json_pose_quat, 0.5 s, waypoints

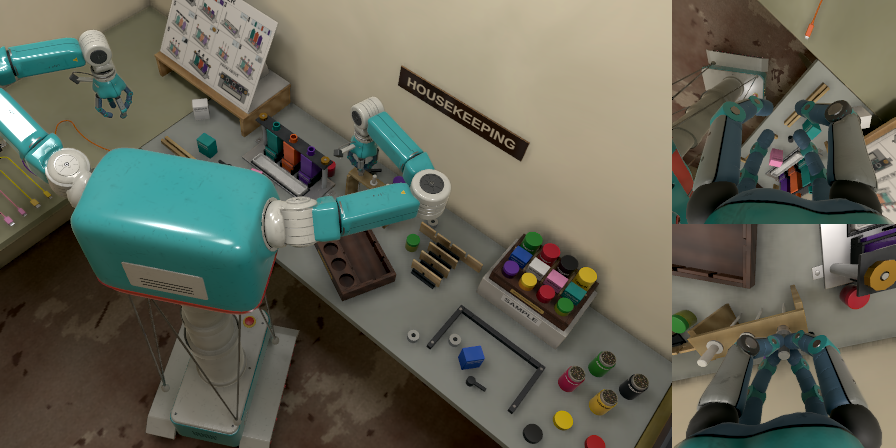R 410 -374 170, 0 0 -100, 100 0 0, 5, tips 0 -9 123, 9 0 123, 0 9 124, -10 0 123. L 369 321 270, -1 -1 -100, 60 80 -1, 35, tips 0 24 123, 24 0 123, 0 -24 123, -24 0 123. Base. Camera -728 -468 1545, 55 8 -83, 19 -98 4
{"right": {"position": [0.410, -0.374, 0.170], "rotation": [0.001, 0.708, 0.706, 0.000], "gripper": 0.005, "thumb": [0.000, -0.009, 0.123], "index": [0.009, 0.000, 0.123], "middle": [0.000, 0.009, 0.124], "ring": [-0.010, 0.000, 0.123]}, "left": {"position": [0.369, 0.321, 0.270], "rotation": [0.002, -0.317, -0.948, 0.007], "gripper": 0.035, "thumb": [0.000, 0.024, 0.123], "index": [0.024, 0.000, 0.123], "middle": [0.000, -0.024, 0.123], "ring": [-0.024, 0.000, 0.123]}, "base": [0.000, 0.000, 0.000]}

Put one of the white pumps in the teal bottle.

{"right": {"position": [0.411, -0.366, 0.316], "rotation": [0.003, 0.705, 0.710, -0.003], "gripper": 0.000, "thumb": [0.000, 0.009, 0.111], "index": [-0.012, 0.000, 0.108], "middle": [0.000, -0.016, 0.105], "ring": [0.015, 0.000, 0.106]}, "left": {"position": [0.369, 0.321, 0.271]}}
